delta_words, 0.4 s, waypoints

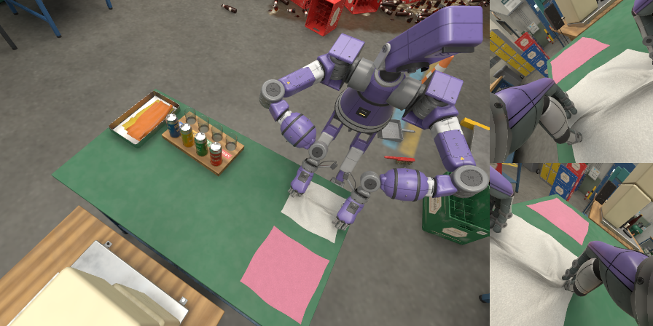R 293 1003 477, 0 100 0, -54 0 -84, 0, tips 13 34 124, 25 45 124, 3 49 126, -12 47 121. L 448 1017 368, -1 100 -2, 55 3 84, 32, tips 11 -10 124, 21 -57 126, 4 -57 126, -13 -57 122. Base. Camera 1035, 5 85 53, 100 -6 0

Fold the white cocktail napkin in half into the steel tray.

Rt505523491i494491495m501492496r500500500 L down 5 open 1t500500500i500500500m500500500r500500500 B500500500
